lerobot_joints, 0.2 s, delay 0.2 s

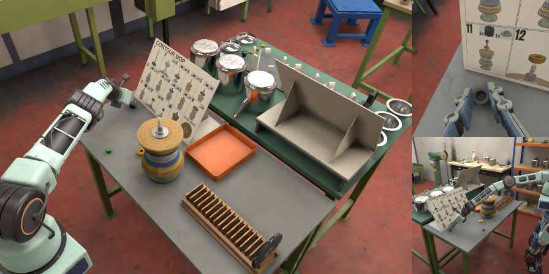R joints -27 92 31 35 -76 27 57, 736 460 32, 60 23 -77, 36 -93 0, 27. Torso joints 434. Base. Camera -34 -514 1046, 57 40 -71, 61 -79 4
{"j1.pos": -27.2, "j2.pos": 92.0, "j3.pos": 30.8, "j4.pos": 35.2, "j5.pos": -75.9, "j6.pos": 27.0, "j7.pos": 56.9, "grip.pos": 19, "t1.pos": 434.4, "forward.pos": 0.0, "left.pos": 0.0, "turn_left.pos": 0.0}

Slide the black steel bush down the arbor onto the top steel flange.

{"j1.pos": -24.8, "j2.pos": 78.6, "j3.pos": 25.9, "j4.pos": 54.2, "j5.pos": -82.3, "j6.pos": 28.1, "j7.pos": 74.3, "grip.pos": 12, "t1.pos": 434.1, "forward.pos": 0.1, "left.pos": 0.1, "turn_left.pos": 0.0}
